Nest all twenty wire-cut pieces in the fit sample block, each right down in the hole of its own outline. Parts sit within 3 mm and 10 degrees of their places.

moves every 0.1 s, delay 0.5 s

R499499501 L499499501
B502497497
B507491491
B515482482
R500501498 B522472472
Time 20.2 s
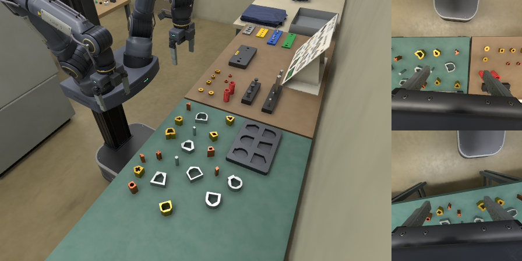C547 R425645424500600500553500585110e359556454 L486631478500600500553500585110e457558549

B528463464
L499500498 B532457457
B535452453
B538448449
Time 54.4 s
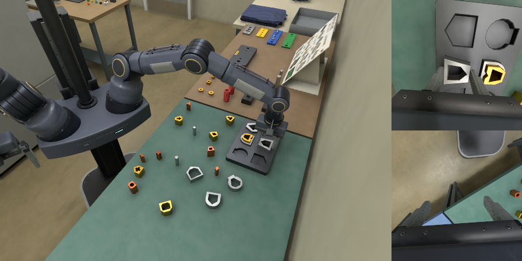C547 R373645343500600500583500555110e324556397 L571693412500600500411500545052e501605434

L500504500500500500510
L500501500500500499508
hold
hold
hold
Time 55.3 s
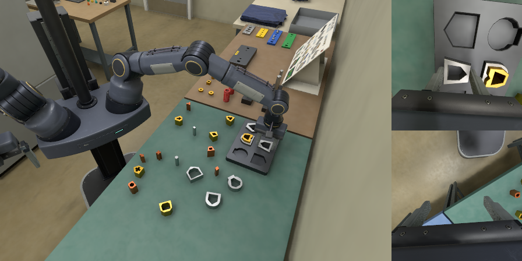C547 R372645343500600500583500555110e324556397 L571696412500600500411500545052e501607433

L480472498500509500500
L463475496500518500500
L448485495500525500500
L439495494500528501500
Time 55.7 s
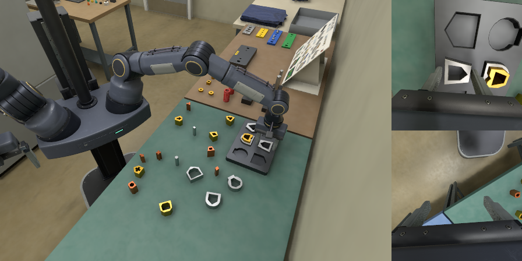C547 R373645343500600500583500555110e324556397 L571695412500600500411500545060e501607433

L435499493500530501500
L435499493500531500500
L437501494500530500500
L439503495501528501500
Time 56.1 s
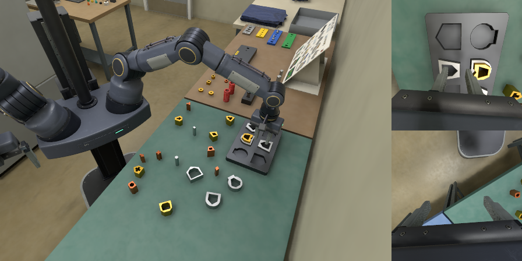C547 R373645343500600500583500555110e324556397 L563685411501600500418500557036e495593434

L453505496501522501500
L468507497500515501500
L483506499500508501500
L495504501
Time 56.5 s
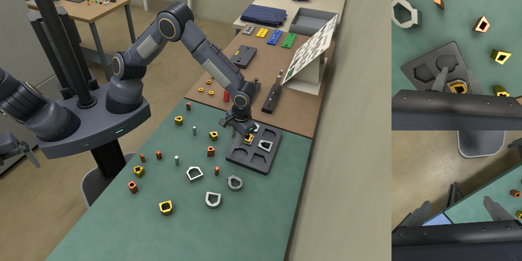C547 R372645343500600500583500555110e324556397 L536684408501600500450501587036e482576438

hold
hold
hold
L499505499
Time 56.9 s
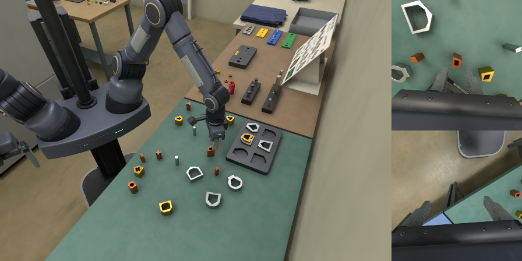C547 R372645343500600500583500555110e324556397 L515686406500600500483500598036e475570440

L498511498
L499513499
L499510501500501500465
L499505501
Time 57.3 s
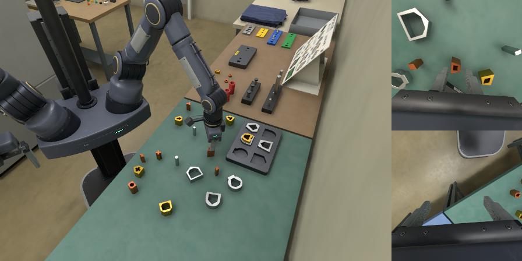C547 R372645343500600500583500555110e324556397 L514688406500600500485500599036e475570440

hold
L500500501
hold
hold
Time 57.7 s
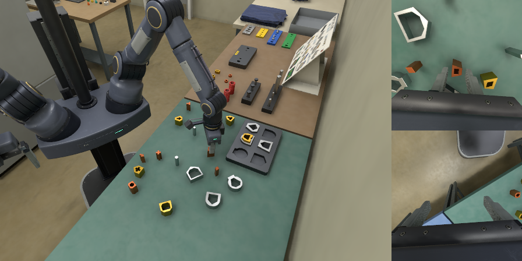C547 R372645343500600500583500555110e324556397 L514692405500600500485500599036e476572438

L500497501
L501484501500499499500
L504469502500496499500
L517463508499487500500
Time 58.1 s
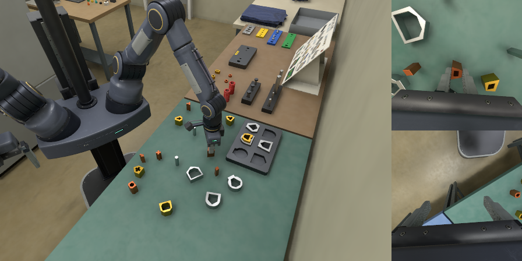C547 R372645343500600500583500555110e324556397 L514693405500600500485500599022e477573437

L532467515500477500500
L546479520500468500500
L554492524500462500500
L556501525500461500500
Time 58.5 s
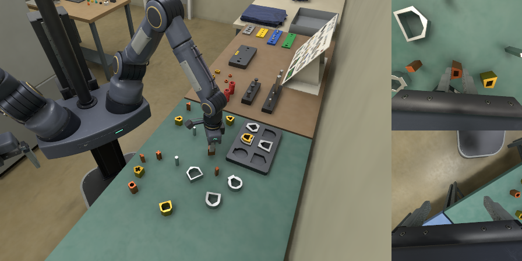C547 R373645343500600500583500555110e324556397 L514689405500600500484500599022e476571438

L554503524500462500500
L543506519500470499500
L528507513500480499500
L513505507500490499500
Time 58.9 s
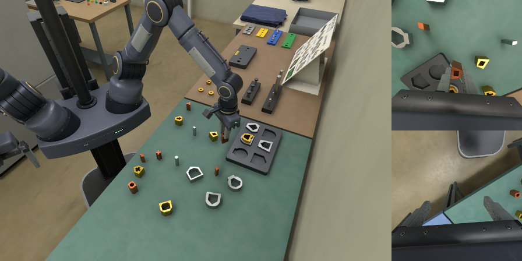C547 R372645343500600500583500555110e324556397 L530677412500600500448500586022e475569443

L504503503
hold
L499499500500500500500
hold
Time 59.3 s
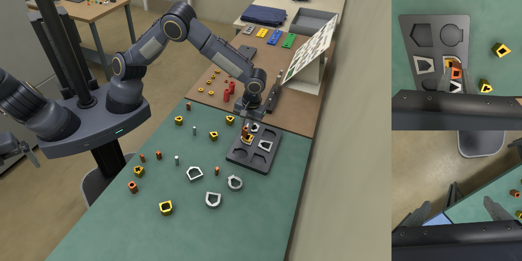C547 R373645343500600500583500555110e324556397 L551680421499600500414499551022e486579439

hold
hold
hold
hold
L498498500
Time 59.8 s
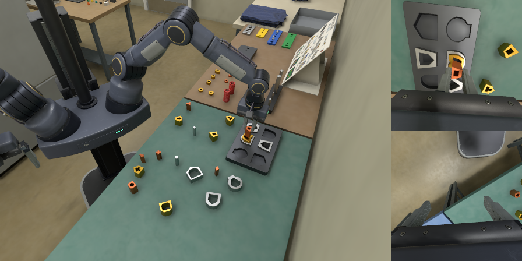C547 R373645343500600500583500555110e324556397 L553681422500600500411500545022e488582439

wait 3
L498501499
L497502497
L498503499
L500504502
L500505502
L499504501
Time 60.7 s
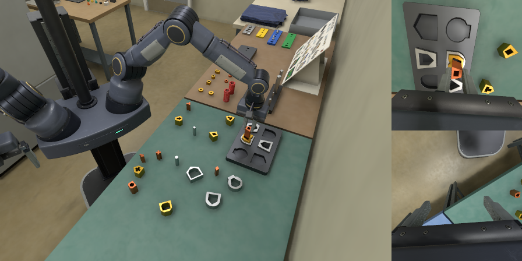C547 R373645343500600500583500555110e324556397 L553681422500600500411500545022e488581439

hold
hold
hold
L499504500
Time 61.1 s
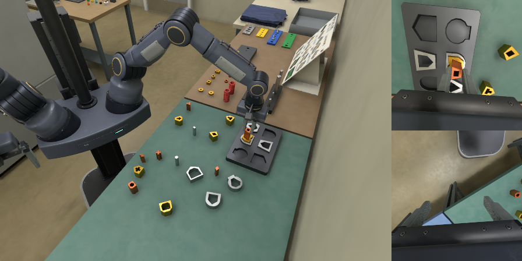C547 R373645343500600500583500555110e324556397 L552683421500600500411500545022e488582438

L499510500
L499513501
L499512501
L499509501
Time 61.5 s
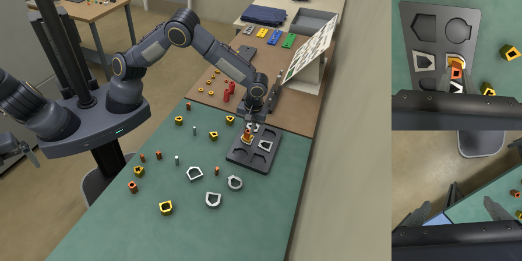C547 R373645343500600500583500555110e324556397 L552684421500600500411500545022e489583438

L499506500500500500510
L499502500500500500508
hold
hold
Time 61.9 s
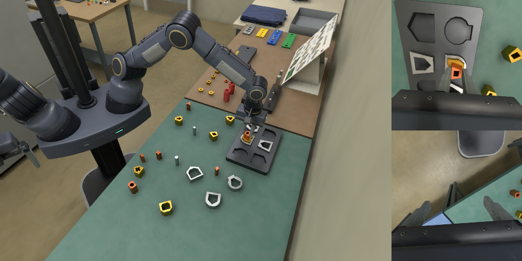C547 R373645343500600500583500555110e324556397 L552688421500600500411500545022e490585437

hold
hold
L499497501
L499490501
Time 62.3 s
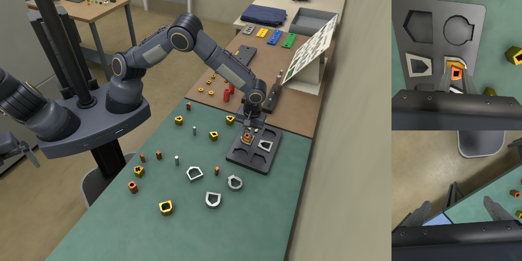C547 R372645343500600500583500555110e324556397 L552691421500600500411500545022e491586436

L498483501500500500497
L490481503500502500500
L477484505500504500500
L458490510500508500500
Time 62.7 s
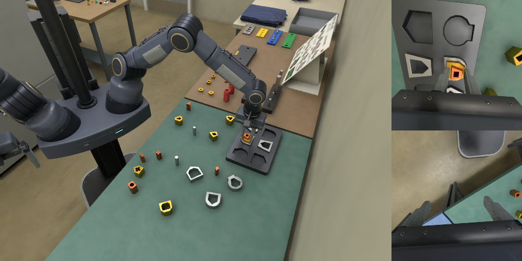C547 R373645343500600500583500555110e324556397 L552691421500600500411500545030e491586436

L441496513500511500500
L432499515500513500500
L430499516500514500500
L432500516500513500500
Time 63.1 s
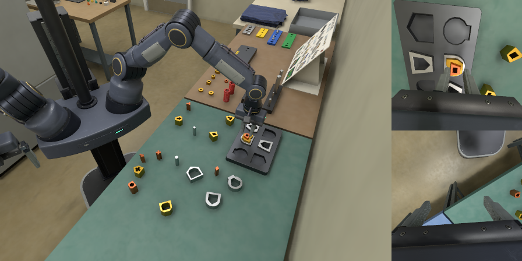C547 R373645343500600500583500555110e324556397 L551686422500600500411500546027e488582438

L437501514500512501500
L449503512501509501500
L465504508501506500500
L482503504
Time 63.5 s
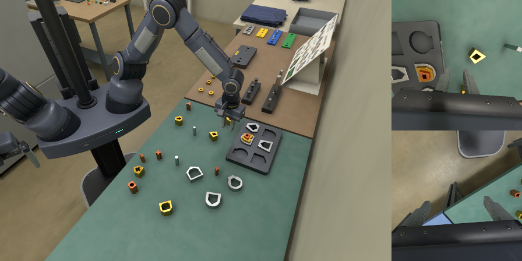C547 R372645343500600500583500555110e324556397 L528684427500600500419500559027e476569445

L494501502500501501500
hold
hold
hold
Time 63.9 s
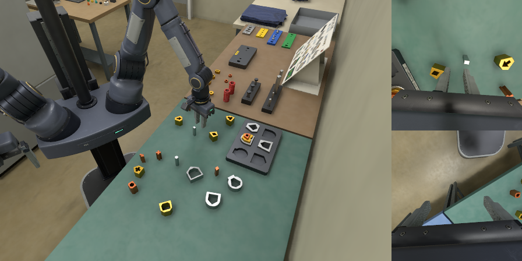C547 R372645343500600500583500555110e324556397 L502684432500600500431500572027e465560454

L499506500
L499512500
L499513500
L499510501500500500474
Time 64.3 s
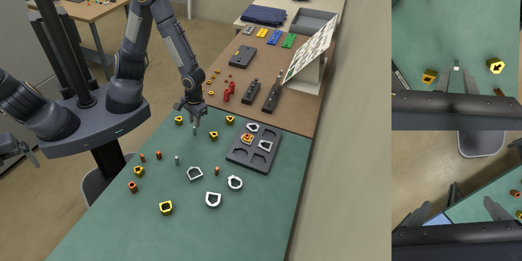C547 R373645343500600500583500555110e324556397 L497685433500600500433500574027e464559455

L499506501
hold
hold
hold
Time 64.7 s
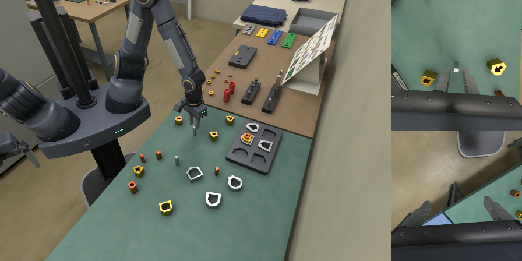C547 R372645343500600500583500555110e324556397 L497688433500600500433500574027e466560453

hold
L500497500
L501484500500501500500
L505470500500504500500
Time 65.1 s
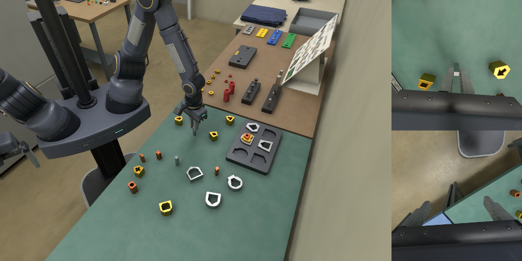C547 R372645343500600500583500555110e324556397 L497691433500600500433500574012e468562450

L521461496499513500500
L539459492500524500500
L556472490500534500500
L565489488500540500500
L570499486500543500500
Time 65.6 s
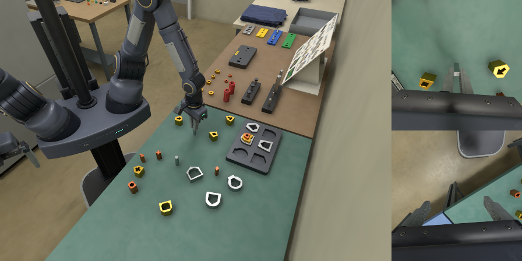C547 R373645343500600500583500555110e324556397 L497688433500600500433500575011e466561452

L568501486500542499500
L563501488499540499500
L554503490499535499500
L538506493499525499500
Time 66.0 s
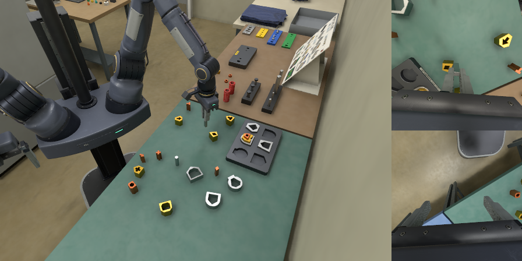C547 R372645343500600500583500555110e324556397 L512673430500600500461500592011e466559459

L520508496500513499500
L507506499500505499500
L501503500
hold
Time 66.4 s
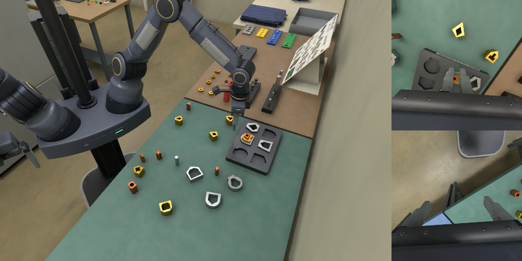C547 R373645343500600500583500555110e324556397 L542673424499600500522500598011e482571451

hold
hold
L497500500
L496502500
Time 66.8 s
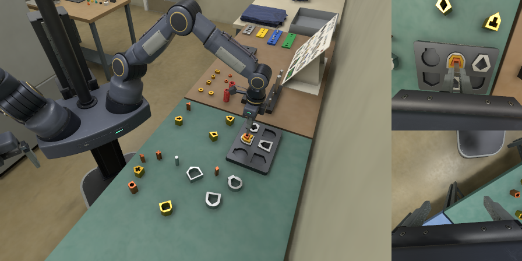C547 R373645343500600500583500555110e324556397 L553676422500600500545500589011e490579449

L498503500500501500500
L500504500
L500504500
L499504501
hold
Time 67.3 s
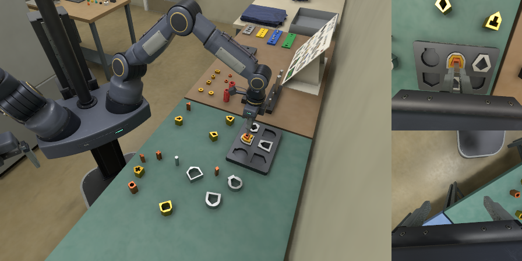C547 R373645343500600500583500555110e324556397 L553677422500600500545500589011e490579449

hold
hold
L499504500
L499510500
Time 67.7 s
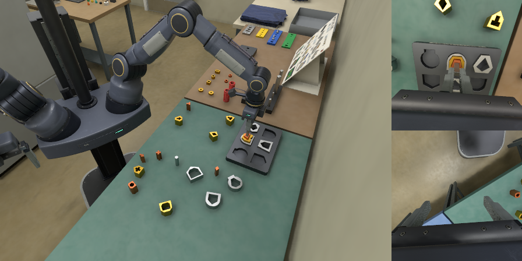C547 R373645343500600500583500555110e324556397 L553679421500600500546500589011e491580448

L499513500
L499514500
L499513501
L499510501
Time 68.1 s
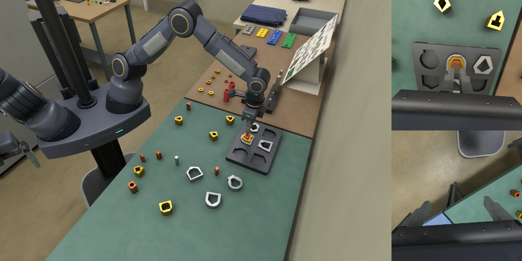C547 R373645343500600500583500555110e324556397 L552680422500600500546500589011e491580448

L499506501
L499504500500500500510
L499502500500500500508
hold
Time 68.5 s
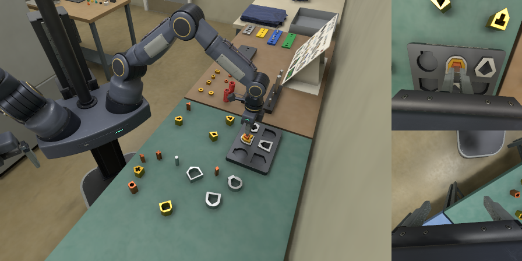C547 R373645343500600500583500555110e324556397 L553685421500600500546500589011e493583447

hold
hold
hold
L499498501
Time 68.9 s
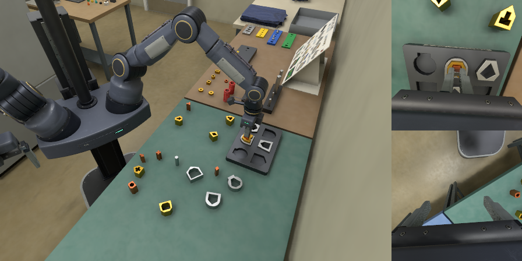C547 R373645343500600500583500555110e324556397 L552689421500600500546500589011e494584446

L499491501
L499484501500499500527
L497482501500498500500
L490485502500496500500
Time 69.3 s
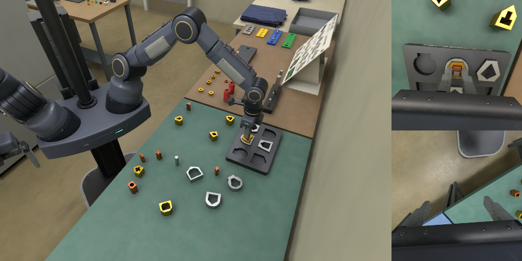C547 R373645343500600500583500555110e324556397 L552689421500600500546500589019e494584446

L471491505500487500500
L451497507500477500500
L438502510500470500500
L436507510500469500500
